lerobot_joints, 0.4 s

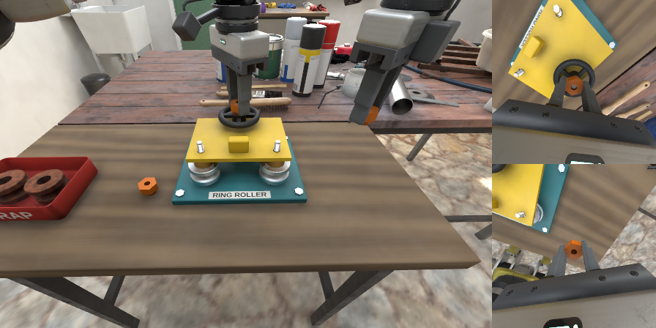R joints 115 44 -86 103 -67 106 -154, 395 -179 954, 0 0 -100, 61 -79 0, 29. L joints 114 9 -98 69 -66 95 -1, 482 13 921, 0 0 -100, 87 50 0, 29. Torso joints 222. Base. Head 0 43. Camera 123 0 1100, 73 0 -68, 0 -100 0
{"right_j1.pos": 115.4, "right_j2.pos": 44.2, "right_j3.pos": -85.9, "right_j4.pos": 103.5, "right_j5.pos": -66.6, "right_j6.pos": 106.3, "right_j7.pos": -154.2, "right_grip.pos": 26, "left_j1.pos": 114.3, "left_j2.pos": 9.3, "left_j3.pos": -97.5, "left_j4.pos": 69.5, "left_j5.pos": -66.2, "left_j6.pos": 95.3, "left_j7.pos": -0.6, "left_grip.pos": 26, "t1.pos": 221.5, "forward.pos": 0.0, "left.pos": 0.0, "turn_left.pos": 0.0, "pan.pos": 0.0, "tilt.pos": 43.1}

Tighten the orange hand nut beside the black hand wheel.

{"right_j1.pos": 115.4, "right_j2.pos": 44.1, "right_j3.pos": -85.9, "right_j4.pos": 103.5, "right_j5.pos": -66.6, "right_j6.pos": 106.3, "right_j7.pos": -154.1, "right_grip.pos": 0, "left_j1.pos": 111.1, "left_j2.pos": 9.7, "left_j3.pos": -92.4, "left_j4.pos": 69.6, "left_j5.pos": -70.7, "left_j6.pos": 98.4, "left_j7.pos": -45.8, "left_grip.pos": 0, "t1.pos": 221.6, "forward.pos": 0.0, "left.pos": 0.0, "turn_left.pos": 0.0, "pan.pos": -0.1, "tilt.pos": 43.1}
